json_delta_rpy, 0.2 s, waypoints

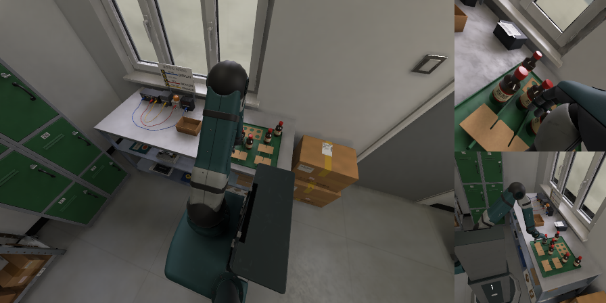R 98 -460 875, 0 0 -100, 5 -100 0, 77, tips 15 1 124, 21 93 125, 4 93 125. Base. Head -72 54. Camera -37 104 1618, 18 -55 -81, -95 -32 0

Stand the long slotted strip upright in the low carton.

{"arm": {"position": {"x": 0.0, "y": -0.1, "z": -9.0}, "rotation": {"roll": 0.0, "pitch": 0.1, "yaw": -0.1}, "grip": 0.81, "thumb": {"thumb_x": 0.1, "thumb_y": -0.5, "thumb_z": -0.2}, "middle": {"middle_x": 0.0, "middle_y": 0.6, "middle_z": 0.0}}, "base": {"forward": 0.1, "left": 0.0, "turn_left": 0.0}}
